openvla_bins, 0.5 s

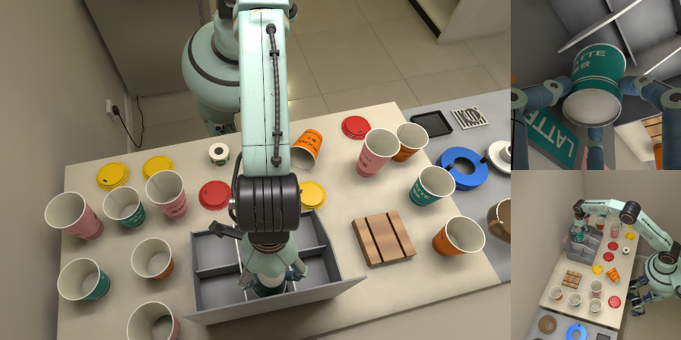R 26 186 602, 4 58 81, 75 -55 35, 56, tips 0 -36 146, 30 17 146, -32 18 146. Base. Camera 823, 0 -48 -88

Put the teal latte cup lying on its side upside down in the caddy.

127 158 181 128 128 128 73 128 128 128 128 127 128 128 128 128 128 128 128
